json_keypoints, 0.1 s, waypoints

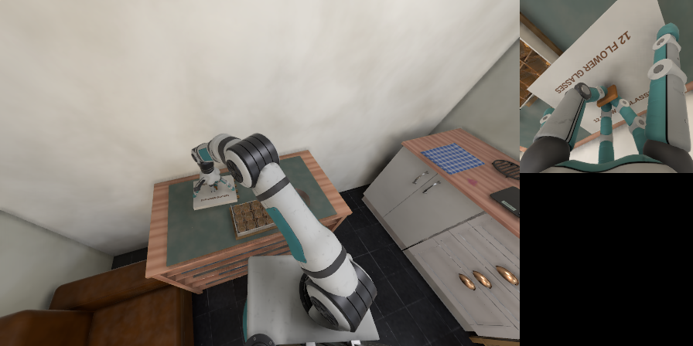R 555 412 136, 0 0 -100, 98 18 0, 4, tips 0 -11 146, 100 -33 140, 6 7 147, -6 8 147, -96 -31 142. Base. Camera 20 188 899, 64 -2 -77, -3 -100 0
{"arm": {"points": [554.8, 411.8, 256.4, 543.5, 410.0, 136.4, 566.9, 414.4, 136.4], "thumb": [0.0, -10.5, 145.8], "index": [100.2, -32.7, 139.8], "middle": [6.0, 7.5, 147.3], "ring": [-5.6, 7.6, 146.9], "little": [-96.5, -31.2, 141.6]}, "base": [0.0, 0.0, 0.000]}

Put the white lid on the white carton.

{"arm": {"points": [539.8, 385.3, 256.0, 527.9, 383.7, 136.0, 552.5, 387.7, 136.1], "thumb": [0.0, 9.6, 132.1], "index": [101.3, -33.0, 139.1], "middle": [-6.0, -8.5, 134.3], "ring": [6.0, -8.1, 133.9], "little": [-92.1, -29.8, 143.6]}, "base": [0.1, -0.6, 0.000]}
